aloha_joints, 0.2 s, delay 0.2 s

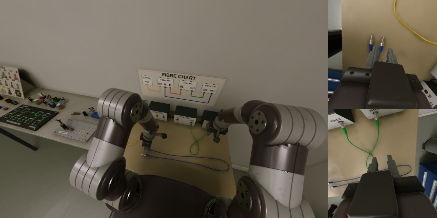R joints -1 12 22 107 0 27 1, 455 -183 1012, 20 0 -98, -1 -100 -1, 30. L joints -7 1 39 120 -29 25 129, 316 203 950, -1 21 -98, 100 9 1, 30. Torso joints 729. Base. Camera 21 19 1608, 69 17 -71, 24 -97 0
[-0.124, 0.018, 0.679, 2.088, -0.506, 0.440, 2.254, 0.32, -0.013, 0.215, 0.380, 1.866, 0.001, 0.477, 0.026, 0.32, 0.729, 0.000, 0.000, 0.000]

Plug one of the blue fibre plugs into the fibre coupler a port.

[-0.124, 0.054, 0.773, 2.035, -0.607, 0.371, 2.341, 0.32, -0.013, 0.215, 0.380, 1.867, 0.001, 0.477, 0.025, 0.32, 0.729, 0.000, 0.000, 0.000]
